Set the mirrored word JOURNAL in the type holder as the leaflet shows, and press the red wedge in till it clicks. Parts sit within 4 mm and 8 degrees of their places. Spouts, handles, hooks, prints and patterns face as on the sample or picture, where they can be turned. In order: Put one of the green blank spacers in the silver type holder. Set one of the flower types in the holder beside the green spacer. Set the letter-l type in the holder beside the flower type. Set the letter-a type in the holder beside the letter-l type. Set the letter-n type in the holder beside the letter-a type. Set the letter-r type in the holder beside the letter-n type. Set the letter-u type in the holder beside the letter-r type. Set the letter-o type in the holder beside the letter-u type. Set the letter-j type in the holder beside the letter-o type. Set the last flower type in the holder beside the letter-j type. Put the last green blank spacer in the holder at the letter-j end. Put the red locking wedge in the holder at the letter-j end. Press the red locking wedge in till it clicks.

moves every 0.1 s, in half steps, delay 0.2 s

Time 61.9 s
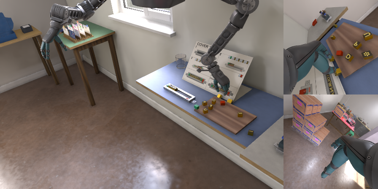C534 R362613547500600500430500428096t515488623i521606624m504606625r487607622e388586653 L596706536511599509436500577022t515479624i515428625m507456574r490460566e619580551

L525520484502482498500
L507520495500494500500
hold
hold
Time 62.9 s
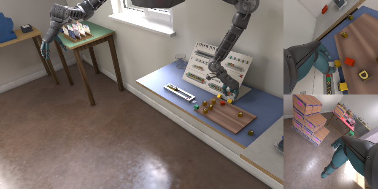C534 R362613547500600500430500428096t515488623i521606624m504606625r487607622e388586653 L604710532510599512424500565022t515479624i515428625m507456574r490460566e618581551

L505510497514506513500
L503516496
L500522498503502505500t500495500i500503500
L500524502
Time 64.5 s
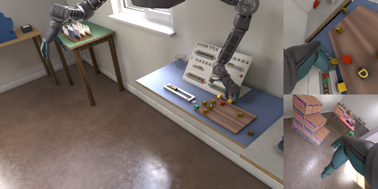C534 R362613547500600500430500428096t515488623i521606624m504606625r487607622e388586653 L604716531503598520427488568009t515470624i516435625m507456572r490460565e617582548

L500488500t501487496i502513496m500500497r500500497
L500472500m500500497
L498446500500498498500m500500497r500500497
L489432504503494496500
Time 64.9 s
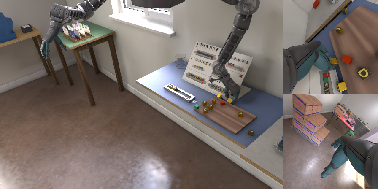C534 R362613547500600500430500428096t515488623i521606624m504606625r487607622e388586653 L604713531503598520427488568009t515469624i515435625m507456569r490460561e618580547

L458446519509478494500m500500497r500499497e506478479
L424472537516462491500e490522500
L397490548522450490500m500500497r500499498e475558524
L390500555526444491500e464578538
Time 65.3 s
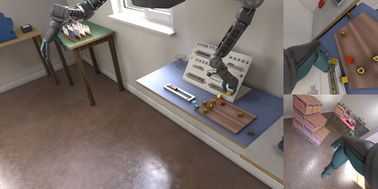C534 R362613547500600500430500428096t515488623i521606624m504606625r487607622e388586653 L598703534504597524420488559009t515469624i515435625m507456566r490459558e620573544

L388504554528442493500e458582541
L390504557527442495500m500499499r500499499e451578542
L392502557529442499500e449570543
L392504557528444503500e449562545
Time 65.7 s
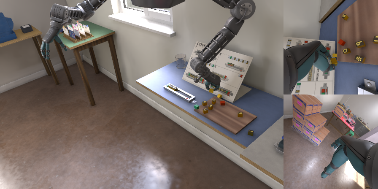C534 R362613547500600500430500428096t515488623i521606624m504606625r487607622e388586653 L572702548494590544402486514009t515469624i515435625m507456564r490458557e611592553

L394504557528444505500e448554547
L393502559527444509500e450544550
L398502556524446511500e455536553
L407506552520450512500e458528551
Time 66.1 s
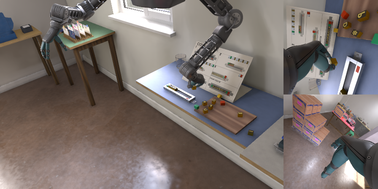C534 R362613547500600500430500428096t515488623i521606624m504606625r487607622e388586653 L548703561469579554406484470009t515469624i515435625m507455563r490458556e600604563

L427518543514460511500
L450530529511472508500
L475536516505484505500
L493530505502494502500
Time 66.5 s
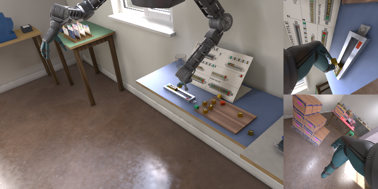C534 R362613547500600500430500428096t515488623i521606624m504606625r487607622e388586653 L531706570448569550421483441009t515469624i515435625m507455563r490458556e592609572

L500518500
hold
hold
hold
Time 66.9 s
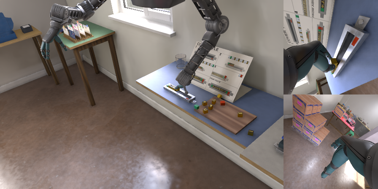C534 R362613547500600500430500428096t515488623i521606624m504606625r487607622e388586653 L530710571446568549423483439009t515469624i515435625m507455563r490458556e589611572

hold
L499506504493502495500
L497510506487504492500
L497510507491504494500
L501508504
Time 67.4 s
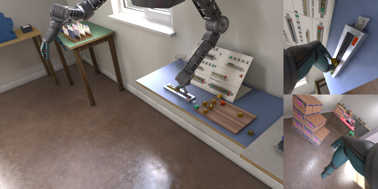C534 R362613547500600500430500428096t515488623i521606624m504606625r487607622e388586653 L530711571448571548422483441009t515469624i515435625m507455563r490458556e589611572

L506506503500500498500
L506504503503500496500
L500504500508500487500
L496508499514500480500
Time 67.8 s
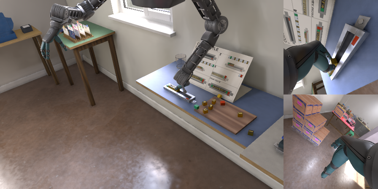C534 R362613547500600500430500428096t515488623i521606624m504606625r487607622e388586653 L530713572450573547420483442009t515470624i515436625m507455563r490458556e588611572

L494508499514500482500
L494506501510500488500
L496502501505500493500
hold
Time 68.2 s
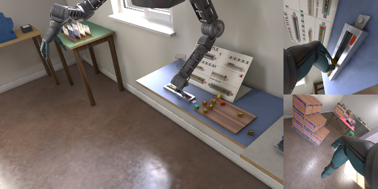C534 R362613547500600500430500428096t515488623i521606624m504606625r487607622e388586653 L530714572459574553420498441010t515470624i515436625m507455563r490458556e582615569

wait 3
Lt500493499i501506499
Lt499500500i500501500
Lt500502500i500498500
Lt500504500i500496500
hold
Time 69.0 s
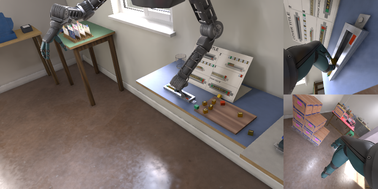C534 R362613547500600500430500428096t515488623i521606624m504606625r487607622e388586653 L529714572460574554420499441010t515471624i515435625m507455563r490458556e581616569

Li500498500
Lt500503500i500499500m500501504r500501504
Li500499500m500500506r500501505
L500494500m500500506r500501505
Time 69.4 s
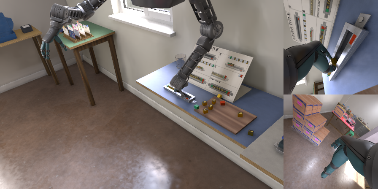C534 R362613547500600500430500428096t515488623i521606624m504606625r487607622e388586653 L529714572460574554420499441016t515474624i515431625m507455563r490458556e581616569

L500482500i500499500m499500506r500501506
L503468494498508498500i500499500m499500502r500501505
L507456485496522497500m500500502
L509460473493542497500t500501500i500499500m500500502
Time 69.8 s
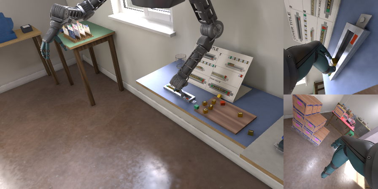C534 R362613547500600500430500428096t515488623i521606624m504606625r487607622e388586653 L529713572460574554420499441018t515476624i515430625m507456570r490459562e582615570

L513478462489562496500m500501503
L515494454487572495500m500500502e487512430
L515500454486576497500m500500502
L519500455486576499500m500500501
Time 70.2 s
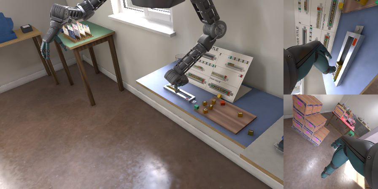C534 R362613547500600500430500428096t515488623i521606624m504606625r487607622e388586653 L533705566482579558404499473019t515477624i515429625m506457573r490460566e583615560

L518500459486576501500
L518500459485576503500
L520500459485576505500
L522500459486574510500
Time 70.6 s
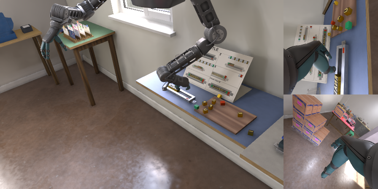C534 R362613547500600500430500428096t515488623i521606624m504606625r487607622e388586653 L538706556514585550404500528020t515477624i515429625m506457574r490460566e582615548

L522500459488574510500e522476449
L524500460490574512500e526472446
L522500459491576515500e532466449
L525500462493576515500e536460450
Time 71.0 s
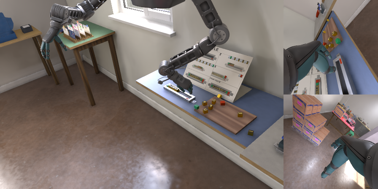C534 R362613547500600500430500428096t515488623i521606624m504606625r487607622e388586653 L542706548530590531429500570020t515477624i515429625m506457574r490460566e584612541

L526498460493574515500
L526500458495574515500
L528500458499574516500
L528500458503576517500
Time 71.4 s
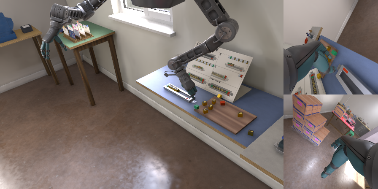C534 R362613547500600500430500428096t515488623i521606624m504606625r487607622e388586653 L548706537531595505484500599020t515477624i515429625m506457574r490460566e593602527

L529500457505576517500
L529500457505574517500
L527500454507574518500
L527500452509574516500
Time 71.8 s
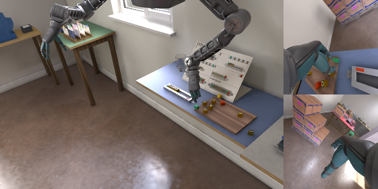C534 R362613547500600500430500428096t515488623i521606624m504606625r487607622e388586653 L553706527519598492539500592020t515477624i515429625m506457574r490460566e600587517

L529500453512576514500
L527502454512572510500
L524502458513566508500e492464468
L519506465511556506500e485478471
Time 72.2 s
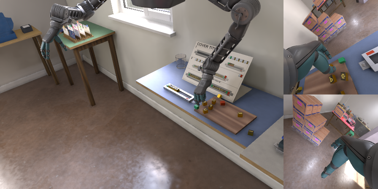C534 R362613547500600500430500428096t515488623i521606624m504606625r487607622e388586653 L558706517505600492582501557020t515477624i515429625m506457574r490460566e603574509

L513512476507536503500
L506518491506518501500
hold
hold
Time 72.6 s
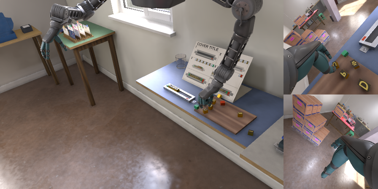C534 R362613547500600500430500428096t515488623i521606624m504606625r487607622e388586653 L562707511500600498596500527020t515477624i515429625m506457574r490460566e600573505

hold
hold
hold
L500510498
L498520500498498500500t500496500i499504500
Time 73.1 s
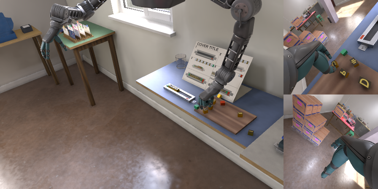C534 R362613547500600500430500428096t515488623i521606624m504606625r487607622e388586653 L562708511500600499597500525020t515477624i515429625m506457574r490460566e600573505

L498524502
L498522502500498502500t500496500i500504500
L500512498t500496500i500505500
L500504500
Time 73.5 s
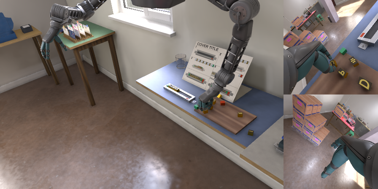C534 R362613547500600500430500428096t515488623i521606624m504606625r487607622e388586653 L562712511500600498596500526015t515474624i515431625m506457574r490460566e599576506

Lt500497500i500504500
Lt500500499i500501500
Lt500495499i501506499m500500499r500500499
Lt501489497i502511497m500500497r500500497
Lt501486497i502514496
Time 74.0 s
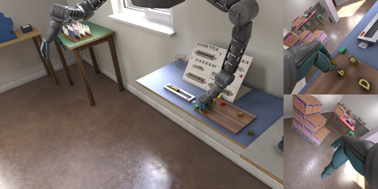C534 R362613547500600500430500428096t515488623i521606624m504606625r487607622e388586653 L562713511499600498596501527011t515472624i515434626m506457574r490460566e599578507

Lm500500497r500500497
Lt501486497i502514496m500500497r500500497
Lt501486496m500500497
L500498500m500500497r500500497
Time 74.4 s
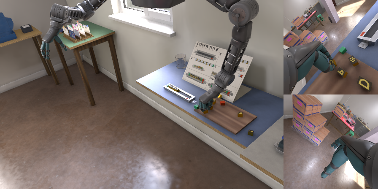C534 R362613547500600500430500428096t515488623i521606624m504606625r487607622e388586653 L562713511499600498596501527009t515471624i515436625m506457571r490460562e599578507

L500488498
L500472500m500500497r500499497
L494452509500498498500
L485440526500494498500
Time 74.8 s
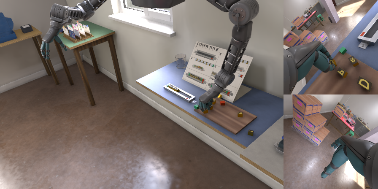C534 R362613547500600500430500428096t515488623i521606624m504606625r487607622e388586653 L562712511500600498596501527009t515470624i515436625m507457568r490460559e600575506

L466456561501488494500m500500497r500499499
L448482592503484493500
L436498612503480493500
L436500612504480491500t502487496m500499499r499499499e486556520
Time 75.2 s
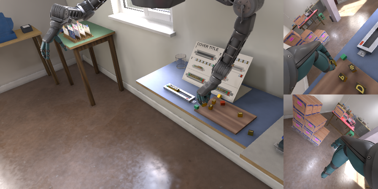C534 R362613547500600500430500428096t515488623i521606624m504606625r487607622e388586653 L557702520503600499594498533009t515470624i515436625m507456564r490458557e602571506

L439500611504480491500e479564523
L437500610506480491500
L439500611506478491500
L442502605506480491500
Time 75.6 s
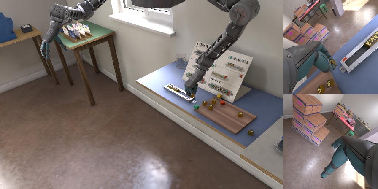C534 R362613547500600500430500428096t515488623i521606624m504606625r487607622e388586653 L545702541508600502589492545009t515470624i515436625m507456563r489457556e600580510

L453512589503484493500
L465524565503488494500
L479530535e474540528
L492530513e481522513
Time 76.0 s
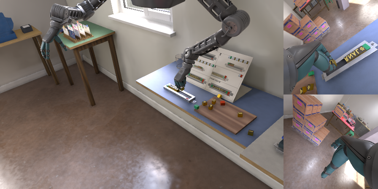C534 R362613547500600500430500428096t515488623i521606624m504606625r487607622e388586653 L533704565514599508580484557009t516470624i515436625m507456563r489457556e594598522

L498518500
hold
hold
L500500500
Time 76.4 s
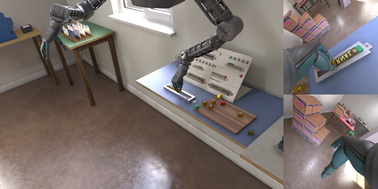C534 R362613547500600500430500428096t515488623i521606624m504606625r487607622e388586653 L531709568514599509579483559009t516470624i515436625m507456563r489457556e591601524

hold
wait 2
L500506502500498500500
L499510504
L497510504
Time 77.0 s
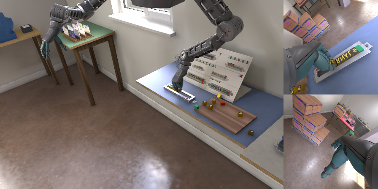C534 R362613547500600500430500428096t515488623i521606624m504606625r487607622e388586653 L531710568514599509579483559009t516470624i515436625m507456563r489457556e591601524

L498508500
L497506495500500502500
L495504495497500506500
L500506500492500511500
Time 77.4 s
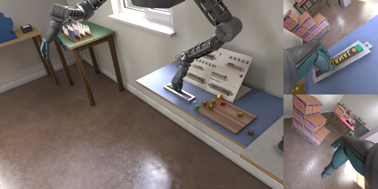C534 R362613547500600500430500428096t515488623i521606624m504606625r487607622e388586653 L531712568514599509579483559009t516470624i515436625m507456563r489457556e590602525

L505508507486500518500
L504506509486500518500
L504504509489500514500
hold
